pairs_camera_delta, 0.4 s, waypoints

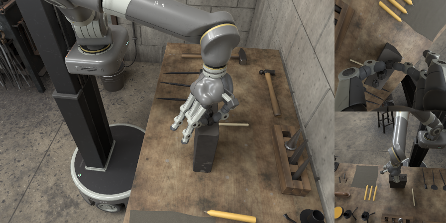R 127 33 769, 3 76 65, -92 27 -27, 17, tips 0 -24 158, 30 94 176, 0 17 160, -30 103 174. Camera 846, -1 -67 -74

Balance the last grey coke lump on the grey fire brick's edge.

position x=-2 y=+12 z=+12 grip=-15 thumb thumb_x=+0 thumb_y=+4 thumb_z=-2 index index_x=+0 index_y=+0 index_z=+0 middle middle_x=+0 middle_y=-7 middle_z=-3 ring ring_x=+0 ring_y=+6 ring_z=-4
